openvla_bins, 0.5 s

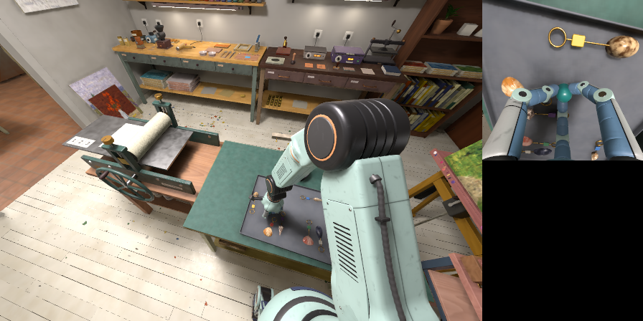R 134 241 764, 0 64 77, 61 -61 51, 17, tips 0 -15 145, 16 9 146, -14 8 145. Base. Camera 767, 0 -64 -77

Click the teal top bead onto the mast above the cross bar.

128 115 112 128 128 128 36 128 128 128 128 128 128 128 128 128 128 128 128
